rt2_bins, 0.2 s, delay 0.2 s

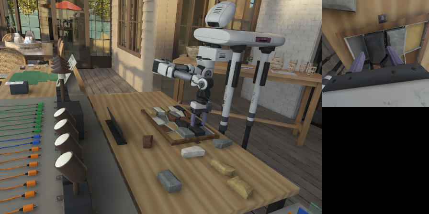R 508 382 73, 4 0 -100, 100 5 4, 64. Base. Camera 1189 1297 564, -41 -84 -35, -91 41 8

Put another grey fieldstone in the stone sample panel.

0 117 149 131 126 131 184 72 128 128 128
